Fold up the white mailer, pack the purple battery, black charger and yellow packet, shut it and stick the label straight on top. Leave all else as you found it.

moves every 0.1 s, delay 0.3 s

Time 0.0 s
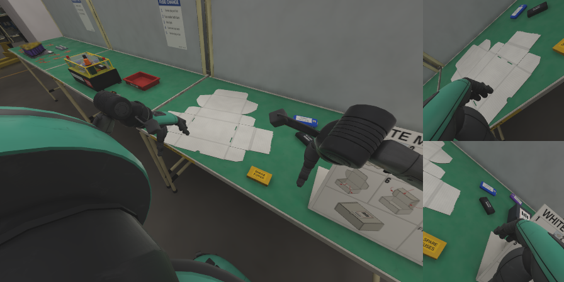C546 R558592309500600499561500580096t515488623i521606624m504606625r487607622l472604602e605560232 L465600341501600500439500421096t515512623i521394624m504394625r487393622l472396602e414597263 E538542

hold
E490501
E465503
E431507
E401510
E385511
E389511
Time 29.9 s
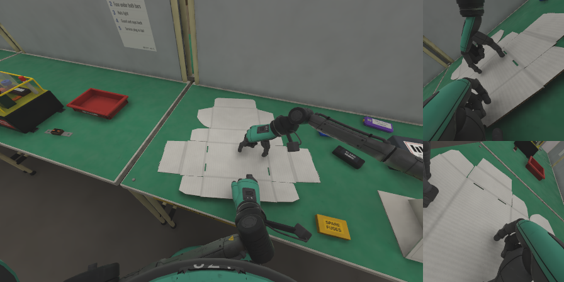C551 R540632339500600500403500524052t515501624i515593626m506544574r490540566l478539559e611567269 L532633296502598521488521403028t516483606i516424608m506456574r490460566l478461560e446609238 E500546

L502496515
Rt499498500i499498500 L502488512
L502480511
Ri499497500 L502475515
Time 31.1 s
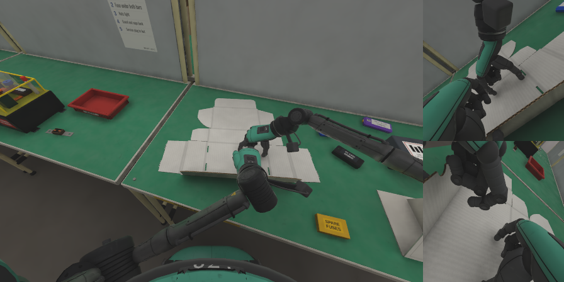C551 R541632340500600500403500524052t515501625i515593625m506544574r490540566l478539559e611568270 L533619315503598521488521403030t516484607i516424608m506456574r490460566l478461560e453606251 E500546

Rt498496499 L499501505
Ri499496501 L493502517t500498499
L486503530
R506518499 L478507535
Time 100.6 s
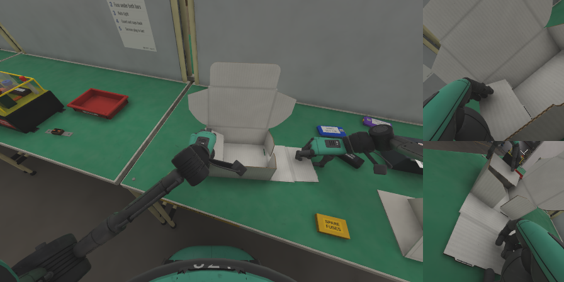C551 R591636331481598505405480523026t517518606i517575608m506544574r490540566l479539559e624557253 L502616327503597525484526405096t515509623i521396625m504394625r488393621l472396602e426603250 E500546

Lr503524504
Lm500500501
hold
Lr503525504
Lm500501501
hold
R494501503 Lt500498500
R492502502t499506499
R491499502 Lt500498501m499502500
R490495502 Lt500499501
R487487503
R484478504t501508497 Lm499502500
R478473504 Lt500498500
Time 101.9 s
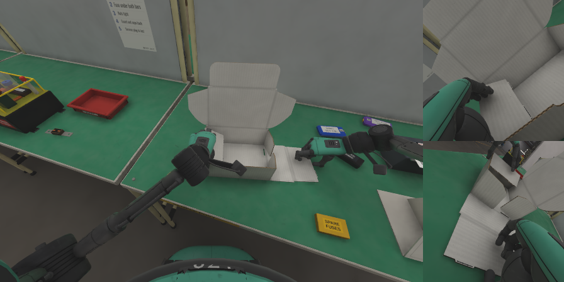C551 R590636330481598505405480523027t516517607i517575608m506544574r490540566l479539559e624557252 L501615327503597526484526405096t515509623i521396625m504394626r488394622l472396602e426603250 E500546

R471473504
R465478504t502511496
R462484504t502511496
R465494504t502509497
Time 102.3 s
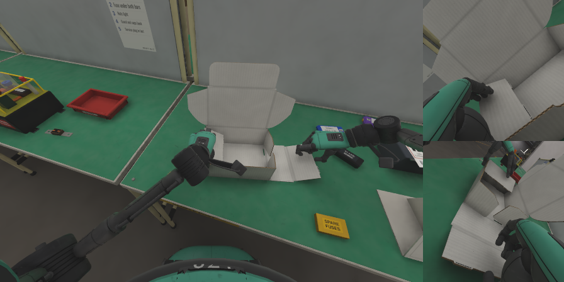C551 R587626331481598506405481524029t516515607i517575608m506544574r490540566l479539559e625553250 L501616327503597526484526405096t515509623i521396625m504394625r487394622l472396602e425604250 E500546

R474500504
R494504502t502500501 Lm499503500
R516506500t501496502 Lm498503500
R530511499t499494503
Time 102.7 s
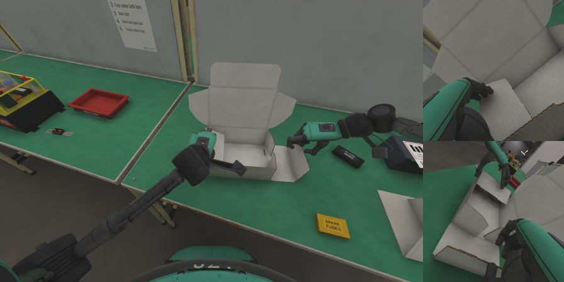C551 R576618332481598505405480523017t518527602i517575608m506544574r490540566l479539559e627551250 L502616327503597525484526405096t516508623i521396625m505393625r488393622l472396602e427603250 E500546

R531516498t498493504 Lm498503501r501525504
R529520499t498494504
R526523499t498495503e498504503 Lm499503501
R519517500t499497501 Lr502525503
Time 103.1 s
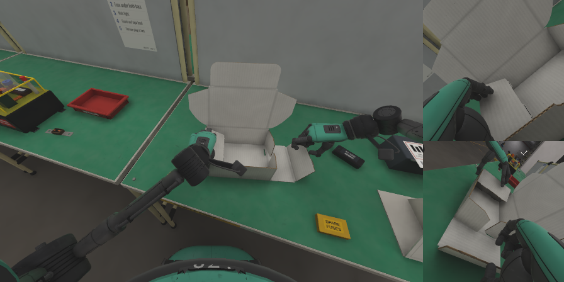C551 R583620331480598505405479523021t518524604i517575608m506544574r490540566l479539559e627551249 L502615327503597526484526405096t516509623i521396625m504394625r488394622l472396602e426603250 E500546

R509508501t499499500
hold
hold
hold
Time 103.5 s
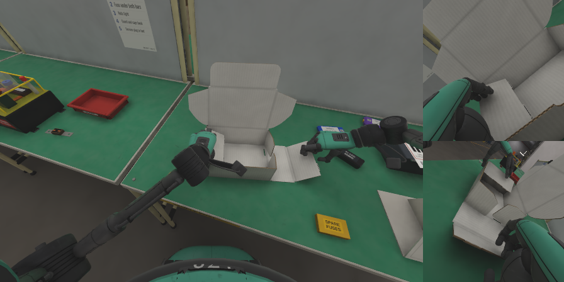C551 R592628330480598505405479523026t516518607i517575608m506544574r490540566l479539559e626553250 L502616327503597526484526405096t515509623i521396625m504394625r488394622l472396602e426603250 E500546

Lr502524503
hold
R500501503
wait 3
Lr502523503
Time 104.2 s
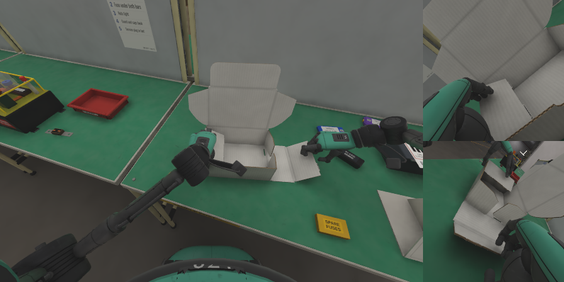C551 R592628331480598505405479523026t516518607i517575608m506544574r490540566l479539559e626553250 L502616327503597526484526405096t515509623i521396625m504394625r488394622l472396602e426603250 E500546

Lm500502501
hold
hold
hold
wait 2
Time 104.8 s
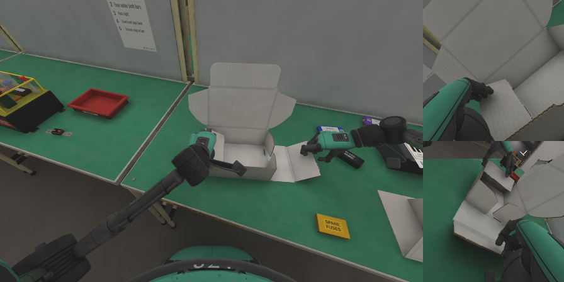C551 R592628331480598505405479523026t516518607i517575608m506544574r490540566l479539559e626553250 L502616327503597526484526405096t515509623i521396625m504394625r488394622l472396602e426603250 E500546

hold
hold
hold
Lr502522503
hold
Lm500502500
hold
Lr501522503
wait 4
Lt500498501
hold
hold
Lt500498500
hold
hold
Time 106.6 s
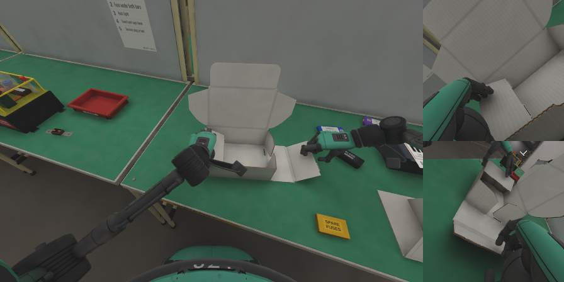C551 R592628331480598505405479523026t516518607i517575608m506544574r490540566l479539559e626553250 L502616327503597526484526405096t515509623i521396625m504394625r487394622l472396602e426603250 E500546

Lm500503501
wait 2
R487501503
R474500504
R469494504
R470487504
R471486504
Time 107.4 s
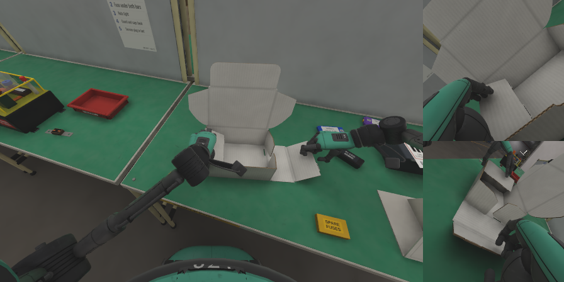C551 R590628331480598505405479523026t516518607i517575608m506544574r490540566l479539559e626553251 L502616327503597526484526405096t515509623i521396625m504394625r487394622l472396602e426603250 E500546

R472489503
R482494503
R493499502t501501499 Lr502521503
hold
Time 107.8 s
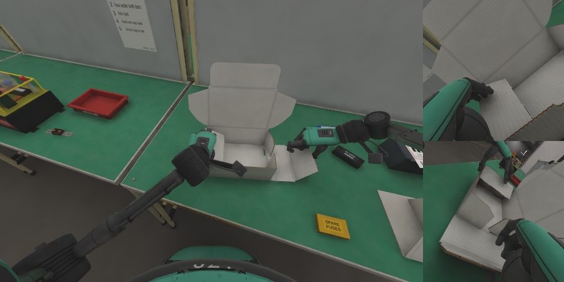C551 R578624332480598505405480523026t516518607i517575608m506544574r490540566l479539559e626553251 L502616327503597526484526405096t515509623i521396625m504394625r487394622l472396602e426603250 E500546

Ri500497500
Ri500495500
Rt500499500
Ri501495500
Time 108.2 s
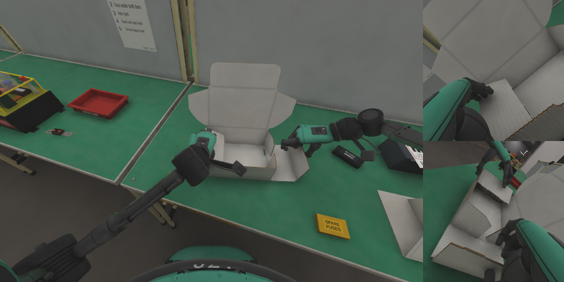C551 R573622332480598505405479523026t516519606i517575608m506544574r490540566l479539559e626553252 L502616327503597526484526405096t515509623i521396625m504394625r487394621l472396602e426603250 E500546

Ri501495500
Ri501495500
Ri500495500
Ri500495500
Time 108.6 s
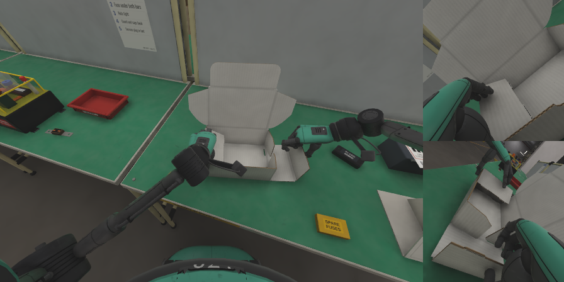C551 R573622332480598505405479523024t516518606i517570608m506544574r490540566l479539559e626553252 L502616327503597526484526405096t515509623i521396625m504394625r488394621l472396602e426603250 E500546

Ri500495500
Ri501495500
Ri501495500 Lr502521504
Ri501495500
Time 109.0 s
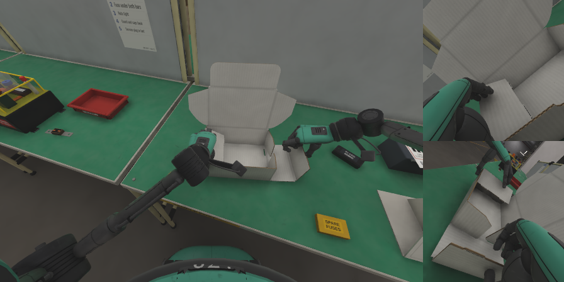C551 R573622332480598505405479523021t516518606i518564608m506544574r490540566l479539559e626553252 L502616327503597526484526405096t515509623i521396625m504394625r488394621l472396602e426603250 E500546

Ri500495500
Ri500495500
Ri500495499
Rt500503500i500498498
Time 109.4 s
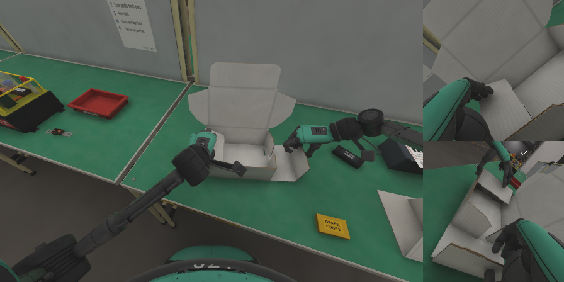C551 R573622332480598505405479523018t516518606i519558608m506544574r490540566l479539559e626553252 L502616327503597526484526405096t515509623i521396625m504394625r488394622l472396602e426603250 E500546

Rt501510498i502492494m500500498r500500498l500500499
Rt501518495i503487490m500500497r500500497l501500497
Rt502522492i504483487m500500497 Lm499504501
R497500502t502521491i502489492m500500497r500500497
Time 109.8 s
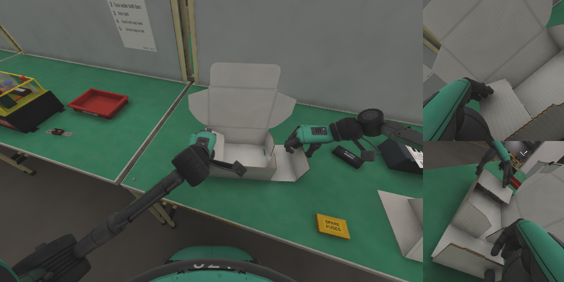C551 R573622332480598505405479523015t516518606i519553608m506544574r490540566l479539559e626553252 L502616327503597526484526405096t515509623i521396625m504394625r488393622l472396602e426603250 E500546

Ri501496499m500500497r500500497l501500498 Lt501499501
Rt502518489m500500497l500500498
Rt502517487i501494495m500500497r500500497l500500498
Ri502493493m500500497r500500497l500500498 Lm500504501
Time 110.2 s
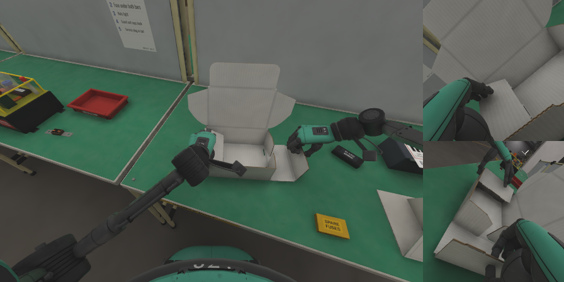C551 R574622332481598505405481522002t516526609i522542599m506544571r490542566l479539557e625553252 L501616327503597526484526405096t515509623i521396625m504394625r487393622l472396602e426603250 E500546

Ri502492492m500500497r500500497l500501498
Ri502491491m500500497l500501498 Lt500499500
Rm500500497r500500497
Rt503513487i503489491l500501499 Lm500505501r503522503
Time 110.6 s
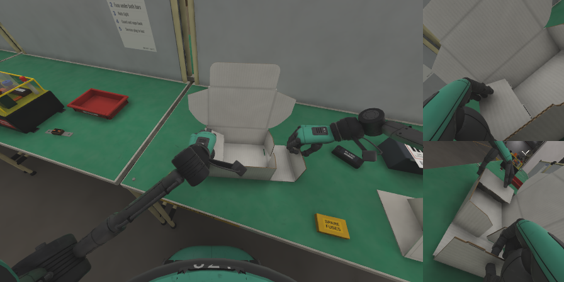C551 R574622332481598505405481522001t516529611i521544603m506545567r490543563l479539554e626553252 L502616327503597525484526405096t516509624i521396625m504394625r487393622l472396602e426603250 E500546

hold
Rr500500498l500501499
hold
hold
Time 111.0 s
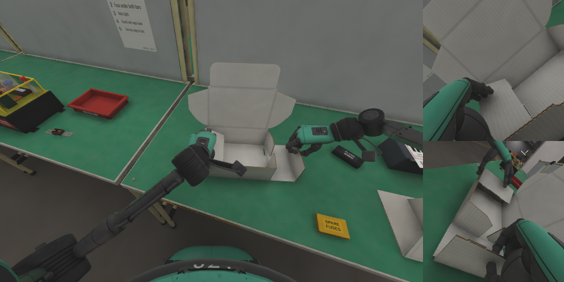C551 R574622332481598505405480523000t516530610i521547602m506545563r490544560l479541552e626553252 L502616327503597525484526405096t516509623i521396625m504394625r487393622l472396602e426603250 E500546

R501486503499501497500i503488490r500500498
R503472502498501494500 Lt499498500
R498467502498500494500 Lm500504500
R490471502498500496500t502510489i503488492r500500498l500501500
R480476503500500501500
R473481503501500507500
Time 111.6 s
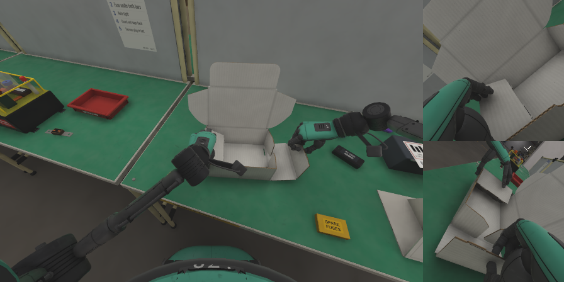C551 R575617332486599504404485524000t516532609i521546601m506545563r490544557l479541551e627550250 L502616327503597526484526405096t516510623i521396625m504394625r488394622l472396602e426603250 E500546

R469485504502500512500e499499503 Lm499504501
R467489504503500515500 Lt498497501
R466493504504501516500
R465498504504501516500
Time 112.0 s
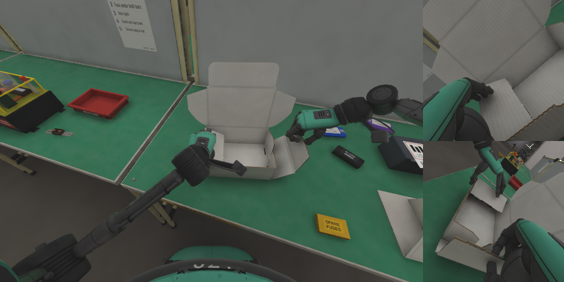C551 R568606332485599504404484523000t517532609i521546602m506545563r490544556l478542551e627548251 L502616327503597525484526405096t516510623i521396625m505394625r487393621l472396602e426603250 E500546

R465503504503500516500t501510490i503487490
R466506505503500515500t500509492i503489492
R476505505502501511500t501503499i502492494 Lt499497500m498504501r503522504
R488502504501501506500t502498503i502493493
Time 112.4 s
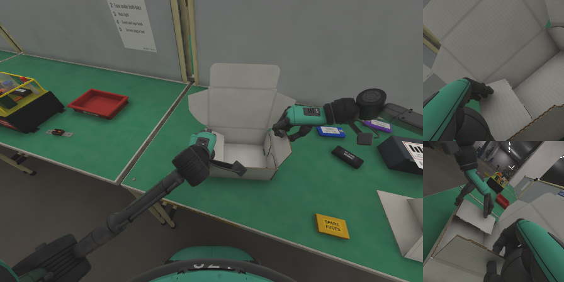C551 R553601333465593509409464522000t516531609i520548603m506545563r490544556l478542551e626550253 L502616327503597525484526405096t516510623i521396625m505394625r487393621l472396602e426604250 E500546

Rt502495505i502493492 Lr504522504
Rt503494505 Lm499504501
Rt502493505i501494492
Rt503490505i501499493m500500502r500499501l500499501
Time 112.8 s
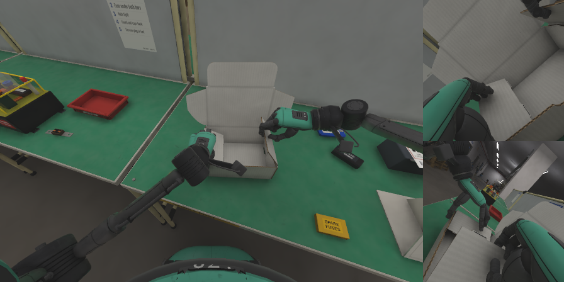C551 R544602334453587512415451521001t514535604i518557611m506545563r490544556l478542551e624555254 L502616327503597525484525405096t516509623i521396625m504394625r486393621l472396602e426604250 E500546

Rt504487504i500507493m500499505r500498505l500500503 Lt498497501
Rt504487505i499510494m500498507r500498504l500499503 Lr505523504
Rt505491503i499509496m500499508r500498506l501498506
R501501502500500499500t503495500i499507502m500500506r500500504
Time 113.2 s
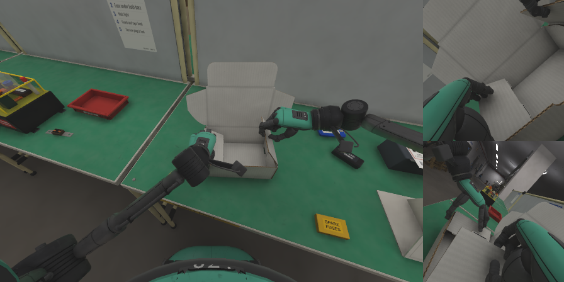C551 R544602334452587512416451521004t514532604i519556610m506545563r490543556l478542551e624555254 L502616327503597526484526405096t516510623i521396625m504394625r486393622l472396602e426604250 E500546

R510497502501501495500i499503503l500500503 Lt498498500
R518491503502502490500t499502499i499503503m500500502r500499504l500499503 Lm498503501r503523503
R518487504504503487500t498506498i500499501r500499502l500499502
R513486506505503487500t498507498i500498500m500500499r500499501l501499501
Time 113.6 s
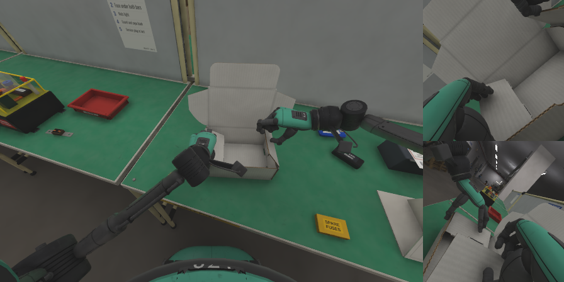C551 R544602334452587512416451521022t519519608i518567604m506543572r490541562l479540557e624555254 L502616327503597526484526405096t516509623i521396625m505394625r488393622l472396602e426604250 E500546

R508489509505502488500t499504499i500499500m500500499
R504492511506501488500t499499500i499503501m500500501r500500501 Lt499497501
R499498513506501489500t499495501i499507501l500500501
R497502513506501491500i499507501
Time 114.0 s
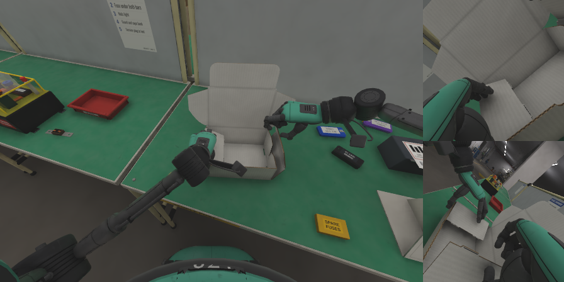C551 R551597335467593518409464522019t517522606i517568607m506543574r490540565l479539559e627549251 L502616327503597526484526405096t515510623i521396625m505395625r488393622l472396602e426604250 E500546

R498503509
Ri500502500
Lm497502500
hold
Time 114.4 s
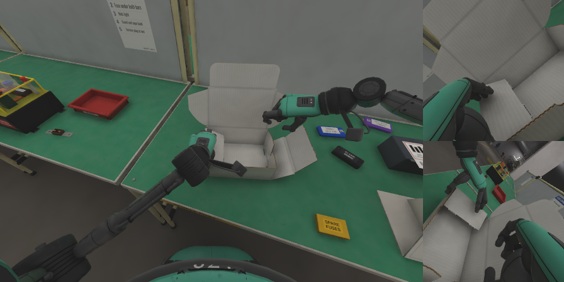C551 R552596340482595527405476520024t517520607i516574608m506543574r490540566l479539560e626548254 L502616327503597526484526405096t515510623i521396625m505395626r488394622l472396602e426603250 E500546

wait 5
Lm498502501
Lr502523503
hold
hold
hold
hold
Lm498501501
hold
hold
Lt499498500
